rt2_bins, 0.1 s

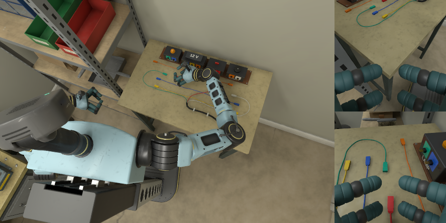R 522 -192 51, 30 80 -52, 93 -36 0, 18, tips 19 -17 109, 19 17 109, -19 17 109, -19 -17 109. L 319 164 92, 35 -74 -57, -91 -42 0, 17, tips 19 17 109, 19 -17 109, -19 -17 109, -19 17 109. Base. Camera 17 -329 983, 29 16 -94, 13 -98 -13

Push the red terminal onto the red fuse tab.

0 128 128 126 128 128 128 214 128 128 128 128 128 128 128 128 128 128 128 128 128 128 128 128 128 128 215 128 128 128 128 128 128 128 128 128 128 128 128 128 128 128
